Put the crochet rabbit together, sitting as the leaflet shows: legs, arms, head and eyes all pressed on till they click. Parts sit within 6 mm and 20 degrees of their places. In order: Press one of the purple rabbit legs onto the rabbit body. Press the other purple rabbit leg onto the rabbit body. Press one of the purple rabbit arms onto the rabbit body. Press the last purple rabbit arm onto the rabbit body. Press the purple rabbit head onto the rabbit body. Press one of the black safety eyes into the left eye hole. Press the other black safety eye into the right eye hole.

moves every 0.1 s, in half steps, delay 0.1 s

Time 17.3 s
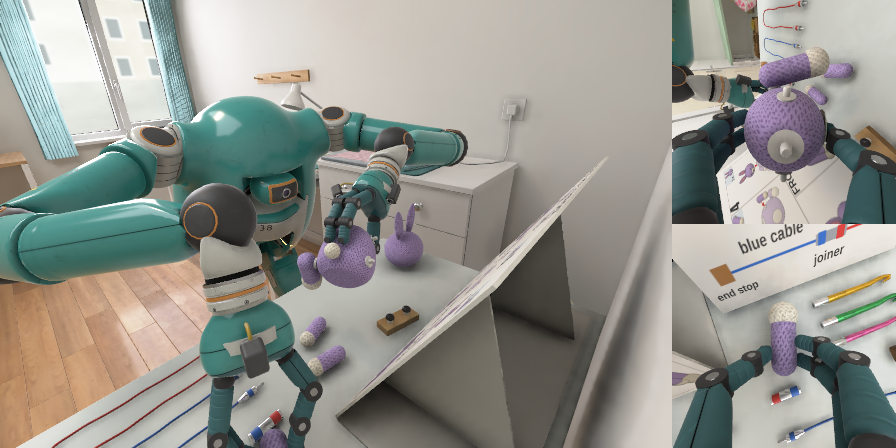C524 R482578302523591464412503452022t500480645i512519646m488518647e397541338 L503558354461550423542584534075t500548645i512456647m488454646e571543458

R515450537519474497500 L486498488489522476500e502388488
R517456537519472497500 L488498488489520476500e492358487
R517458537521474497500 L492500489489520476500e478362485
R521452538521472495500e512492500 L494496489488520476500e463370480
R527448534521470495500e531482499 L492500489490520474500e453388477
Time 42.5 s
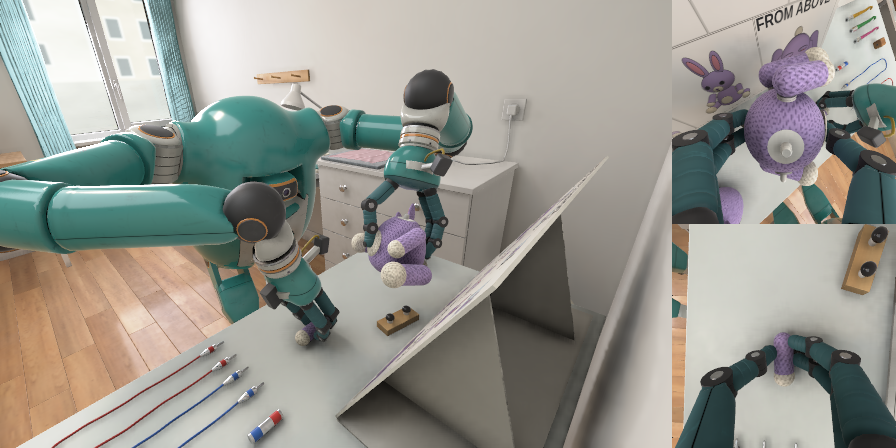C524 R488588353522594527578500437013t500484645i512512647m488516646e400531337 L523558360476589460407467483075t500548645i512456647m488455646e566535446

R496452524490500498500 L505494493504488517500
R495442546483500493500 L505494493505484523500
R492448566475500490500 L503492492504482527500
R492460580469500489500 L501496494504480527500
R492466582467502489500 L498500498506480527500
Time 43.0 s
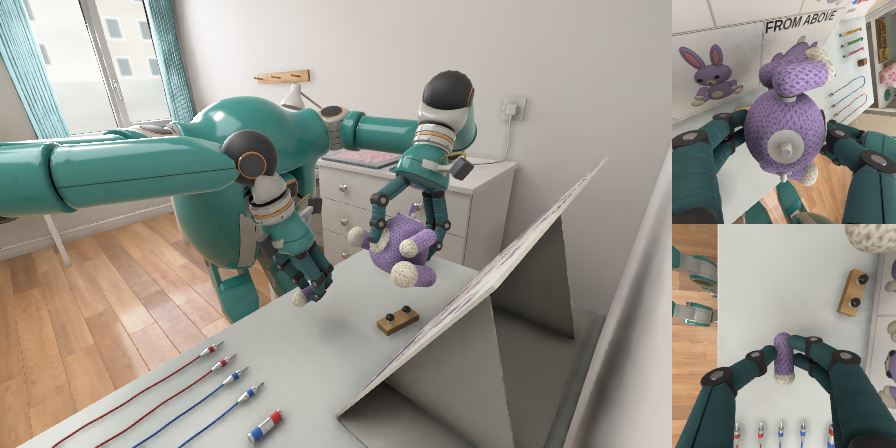C524 R486575367528596509577483438013t500484645i512512646m488516646e399521338 L524556358464583459420449468075t500548645i512456647m488455646e566538447

R496468578468502487500 L495500503506480529500
R504462565468502487500 L493502505504480529500
R515456549469502489500e569458509 L493502507504480529500
R526446530469502489500e571454515 L493502507506482529500
R536440516467502489500e572450521 L493502507506482529500
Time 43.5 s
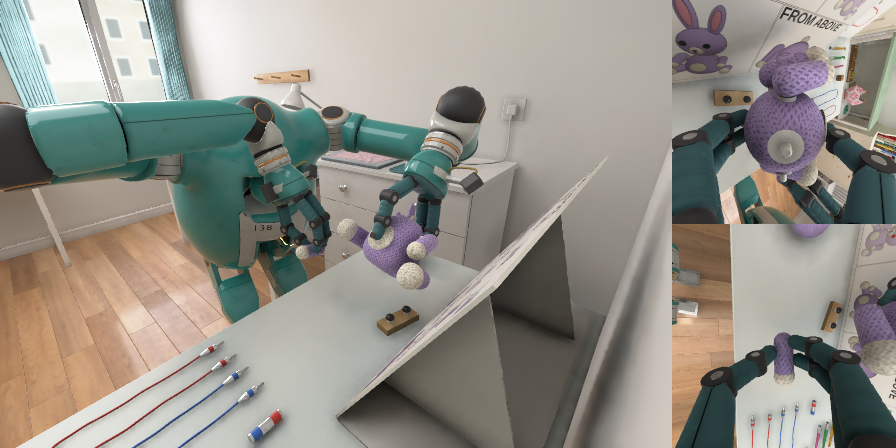C524 R489564382539590479572456446013t500484645i512512646m488516646e414511340 L522556359450573454444432452075t500548645i512456647m488455646e568545452

R544436503467500489500 L491506509506480529500
R550430493467500489500 L493502507504480527500
R552432490467502489500 L493504507506484525500
R550434487467502489500 L493502505505486523500
R548450479471502490500 L493502505503488519500
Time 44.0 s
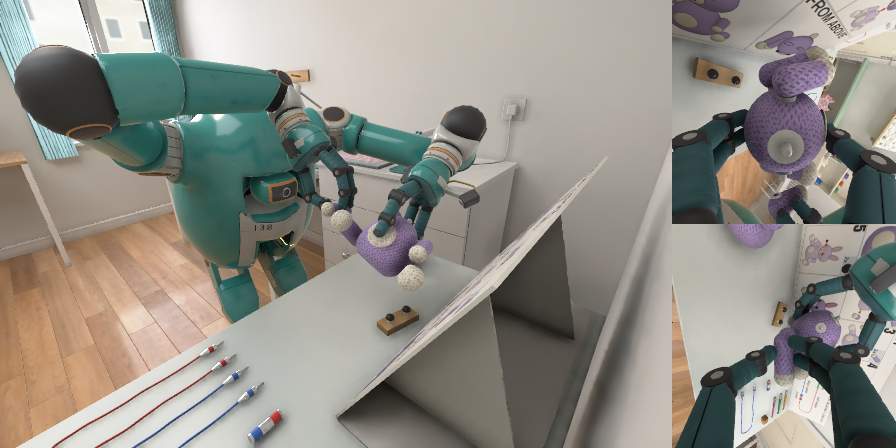C524 R502545380547574452566434463013t500484645i512512646m488516646e430499348 L519557361441562448472424442075t500548645i512456647m488455646e569552458

R541472470477500492500 L495500503502492512500
R527494470488500496500
R512510474496500497500
R502510484 L500500500500500500500
hold
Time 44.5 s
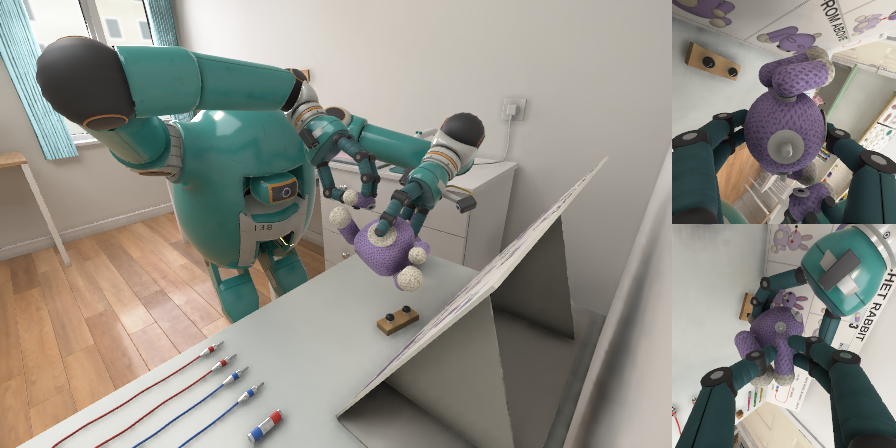C524 R509543373550567445563428470013t500484645i512512646m488516646e431499348 L519557361439559447478423440075t500547645i512456647m488455646e569554460

hold
hold
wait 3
R509508507
R518516513502500500500
R516514513
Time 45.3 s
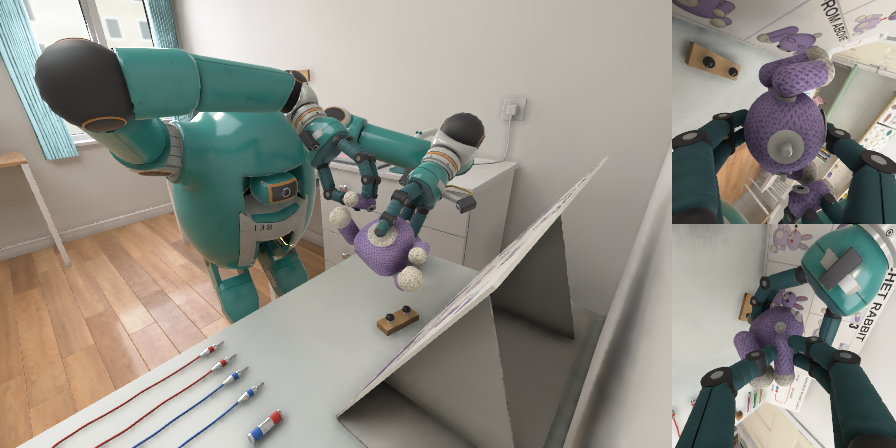C524 R510544374550567445563428470013t500484645i512512646m488516646e434500349 L519557361439559447478423440075t500547645i512456647m488455646e569554460

R511510508 L500500500
R506506501
R503506496
R501506494
R501506492
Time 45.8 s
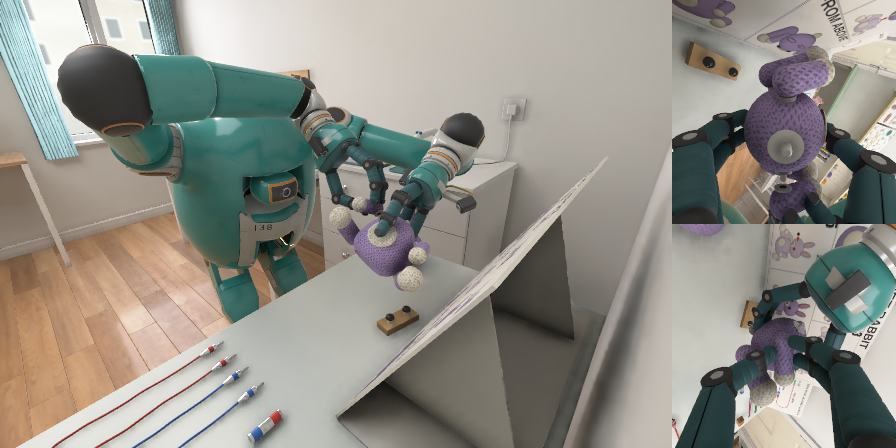C524 R512546375550567445563428469013t500484645i512512646m488516646e436501349 L519557361439559447478423440075t500547645i512456647m488455646e569554460

R503504490
R503506490
R503506490500500502500
R503506490
R501506492500500500500
